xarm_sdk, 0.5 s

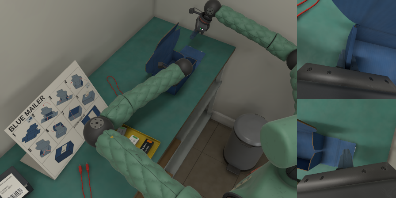R 919 -475 108, 28 27 -92, 68 -73 0, 0. L 791 -145 30, 49 17 -86, 33 -94 0, 9. Base. Camera 36 543 1127, 50 -40 -77, -62 -79 1
right.set_servo_cartesian([918.9, -475.2, 107.7, -179.9, -22.9, 42.7])
right.set_gripper_position(0)
left.set_servo_cartesian([791.0, -145.3, 30.2, -179.9, -31.2, 19.2])
left.set_gripper_position(72)
base.move(0.0, 0.0, 0.0)

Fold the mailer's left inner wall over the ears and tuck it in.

right.set_servo_cartesian([913.7, -516.9, 45.5, -182.6, -18.2, 22.8])
left.set_servo_cartesian([790.0, -143.6, 22.4, -179.9, -31.2, 19.3])
left.set_gripper_position(60)
